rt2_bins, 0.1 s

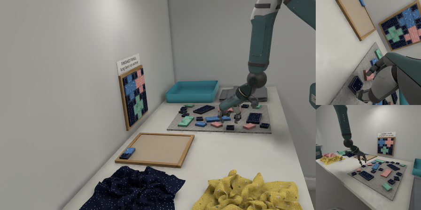R 377 -285 49, -10 -29 -95, 94 -33 0, 27, tips 15 18 125, 15 76 126, 6 43 74. Base. Camera 685 837 518, 0 -95 -30, -99 3 -10

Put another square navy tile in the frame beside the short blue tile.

0 128 128 128 128 128 128 182 128 128 128 128 128 128 128 128 128 128 128 128
